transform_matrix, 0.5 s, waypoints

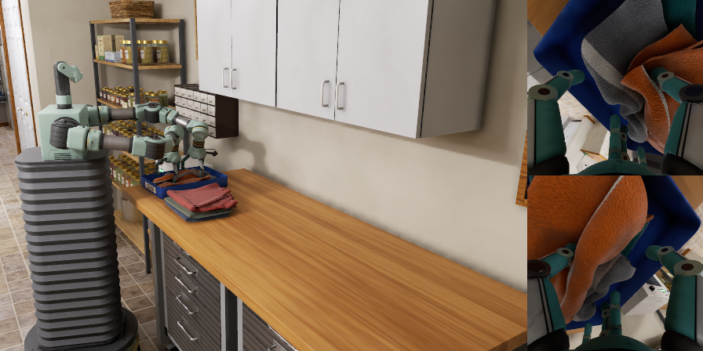R 476 106 72, -12 30 -94, -34 88 33, 101, tips 0 -63 146, 49 28 146, -49 28 146. L 607 157 74, -12 31 -94, 36 -87 -33, 102, tips 0 65 146, 49 -28 147, -49 -28 147. Base. Camera 421 -2353 765, 21 94 -28, 98 -21 1
right matrix: -0.932 -0.343 -0.119 0.476 -0.362 0.881 0.305 0.106 0.000 0.327 -0.945 0.072; gripper: 0.101; thumb: 0.000 -0.063 0.146; index: 0.049 0.028 0.146; middle: -0.049 0.028 0.146
left matrix: 0.924 0.362 -0.119 0.607 0.381 -0.872 0.306 0.157 0.007 -0.328 -0.945 0.074; gripper: 0.102; thumb: 0.000 0.065 0.146; index: 0.049 -0.028 0.147; middle: -0.049 -0.028 0.147
base: 0.000 0.000 0.000

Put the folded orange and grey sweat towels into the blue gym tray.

right matrix: -0.932 -0.347 -0.108 0.472 -0.363 0.890 0.277 0.116 0.000 0.297 -0.955 0.072; gripper: 0.095; thumb: 0.000 -0.053 0.147
left matrix: 0.922 0.371 -0.114 0.602 0.388 -0.877 0.284 0.168 0.005 -0.306 -0.952 0.074; gripper: 0.096; thumb: 0.000 0.054 0.147; index: 0.049 -0.029 0.147; middle: -0.049 -0.029 0.147
